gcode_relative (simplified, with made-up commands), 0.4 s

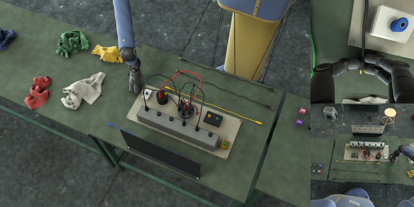R 703 -469 863, 7 -6 -100, 97 25 5, 8, tips 0 -17 158, 15 14 160, -15 15 159. Base. Camera 1469 321 2623, -36 -31 -88, -51 86 -9

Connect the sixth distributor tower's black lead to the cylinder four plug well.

G91 G1 X-0.3 Y0.3 Z23.6 A0.0 B0.0 C-0.2 S0.0
M100 (index) 0.0 -1.3 -0.3
